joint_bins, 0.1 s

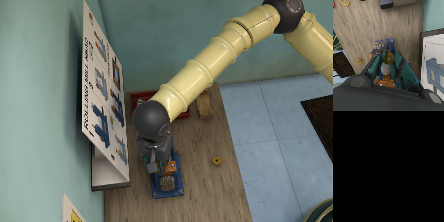R joints 145 51 37 88 -58 -86 157, 756 -470 204, 0 1 -100, 69 -72 0, 25. Torso joints 415. Camera 898 -49 1143, -22 -51 -84, -89 45 -4

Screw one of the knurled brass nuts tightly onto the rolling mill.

128 128 128 128 128 128 128 36 128
